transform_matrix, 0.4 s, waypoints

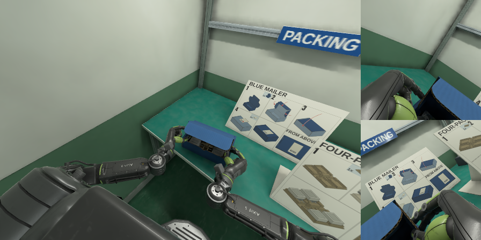R 486 -28 108, 89 37 -27, 43 -89 18, 2, tips 15 32 124, 26 51 126, 6 47 123, -10 43 56, -22 42 51. L 483 193 117, 79 -54 -30, -60 -77 -19, 18, tips 14 -23 124, 16 -69 126, 7 -44 66, -10 -42 58, -21 -40 52. Base. Camera 95 36 626, 63 32 -71, 45 -89 0
right matrix: 0.173 0.428 0.887 0.486 0.271 -0.887 0.375 -0.028 0.947 0.176 -0.270 0.108; gripper: 0.002; thumb: 0.015 0.032 0.124; index: 0.026 0.051 0.126; middle: 0.006 0.047 0.123; ring: -0.010 0.043 0.056; little: -0.022 0.042 0.051
left matrix: 0.131 -0.604 0.786 0.483 -0.327 -0.775 -0.541 0.193 0.936 -0.187 -0.299 0.117; gripper: 0.018; thumb: 0.014 -0.023 0.124; index: 0.016 -0.069 0.126; middle: 0.007 -0.044 0.066; ring: -0.010 -0.042 0.058; little: -0.021 -0.040 0.052
base: 0.000 0.000 0.000

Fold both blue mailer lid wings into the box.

right matrix: 0.176 0.441 0.880 0.486 0.283 -0.879 0.383 -0.025 0.943 0.182 -0.280 0.106; gripper: 0.000; thumb: 0.017 0.046 0.119; index: 0.020 0.036 0.119; middle: 0.005 0.045 0.122
left matrix: 0.074 -0.712 0.699 0.471 -0.394 -0.665 -0.635 0.237 0.916 -0.228 -0.330 0.133; gripper: 0.036; thumb: 0.015 -0.011 0.124; index: 0.015 -0.083 0.125; middle: 0.007 -0.043 0.073; ring: -0.010 -0.041 0.063; little: -0.022 -0.039 0.057
